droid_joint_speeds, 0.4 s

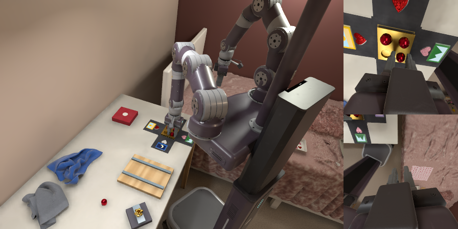R joints 10 3 39 113 0 26 -52, 346 -239 1035, 0 0 -100, 66 -75 0, 20. L joints -23 67 16 101 2 -4 -39, 359 63 786, 0 0 -100, -87 -49 0, 30. Torso joints 812. Base. Camera -305 694 1676, 57 -52 -63, -62 -78 9

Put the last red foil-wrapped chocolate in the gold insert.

[0.00, 0.00, 0.00, 0.00, 0.00, 0.00, 0.00, 0.79, 0.15, -0.41, 0.03, 0.35, -0.01, 0.03, -0.07, 0.68, 0.000, 0.000, 0.000, 0.000]
